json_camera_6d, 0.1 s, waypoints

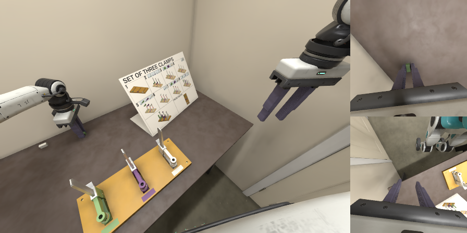R 301 -2 377, 0 69 72, -100 5 -6, 50. L -465 85 604, -11 72 69, 29 69 -67, 18. Base. Camera 1337, 0 -70 -72
{"right": {"position": [0.301, -0.002, 0.377], "rotation": [0.076, 0.718, -0.692, -0.997, 0.052, -0.055], "gripper": 0.050}, "left": {"position": [-0.465, 0.085, 0.604], "rotation": [0.950, -0.123, 0.286, 0.290, 0.686, -0.668], "gripper": 0.018}, "base": [0.000, 0.000, 0.000]}

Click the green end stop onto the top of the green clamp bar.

{"right": {"position": [0.301, -0.002, 0.376], "rotation": [0.076, 0.718, -0.691, -0.997, 0.052, -0.055], "gripper": 0.050}, "left": {"position": [-0.465, 0.085, 0.603], "rotation": [0.953, -0.117, 0.278, 0.281, 0.684, -0.673], "gripper": 0.000}, "base": [0.000, 0.000, 0.000]}
